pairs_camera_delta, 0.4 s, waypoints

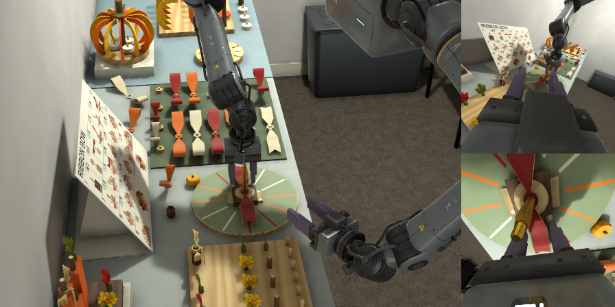R 32 65 1948, 1 80 60, -100 7 -6, 46. L 155 122 1554, -62 -46 63, 78 -38 50, 49. Base. Camera 1255, -2 -80 -60

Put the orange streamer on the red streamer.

R: position x=-1 y=-22 z=-9 rotation rx=+0.0 ry=+1.2 rz=+0.9 | L: rotation rx=+0.0 ry=+0.1 rz=+0.1 | base forward=+0 left=+0 turn_left=+0.0
